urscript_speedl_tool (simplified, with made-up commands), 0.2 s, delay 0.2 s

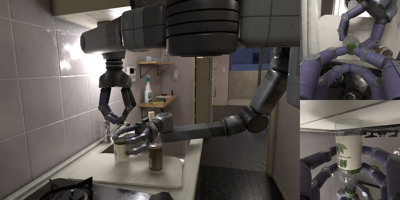R -113 283 725, -67 13 -73, 74 0 -67, 51, tips 23 -36 175, 22 34 175, -22 34 175, -22 -36 175. L -122 175 700, 0 100 5, 99 1 -13, 11, tips 21 15 173, 22 -15 172, -22 -6 171, -22 7 171. Camera 376, 0 15 99, 100 3 0

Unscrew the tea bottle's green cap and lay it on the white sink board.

right: speedl(in_tool([0.000, 0.000, 0.000, 0.00, 0.00, 0.00]), a=5)
right: rq_move(195)
right: set_thumb([0.000, 0.000, 0.000])
right: set_index([0.000, 0.000, 0.000])
right: set_middle([0.000, 0.000, 0.000])
right: set_ring([0.000, 0.000, 0.000])
left: speedl(in_tool([0.000, 0.017, 0.000, -0.01, 0.00, -0.70]), a=5)
left: rq_move(255)
left: set_thumb([0.000, 0.000, 0.000])
left: set_index([0.000, 0.000, 0.000])
left: set_middle([0.000, 0.000, 0.000])
left: set_ring([0.000, 0.000, 0.000])
